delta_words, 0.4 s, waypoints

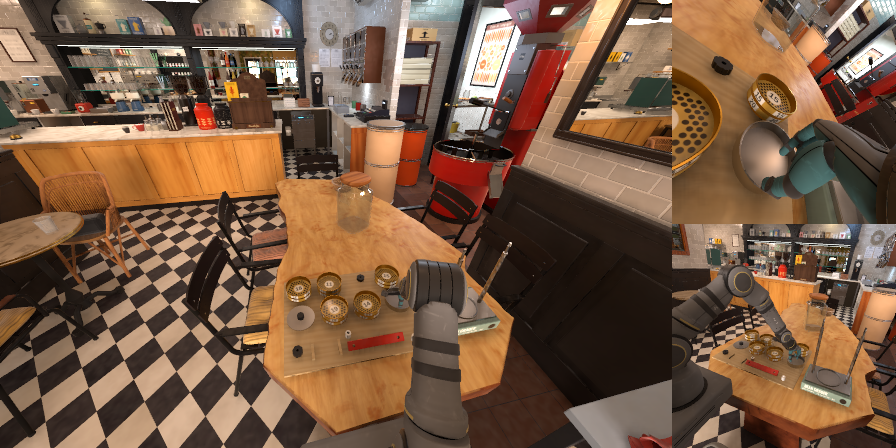R 249 735 570, 0 100 0, 31 0 95, 22, tips 13 15 105, 13 64 106, 5 37 62. Base. Camera 788, 0 56 83, 100 0 0

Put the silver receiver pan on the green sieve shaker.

R up 4 away 15 ccw 3 open 20t500486500i500513499m500500500 B500500500
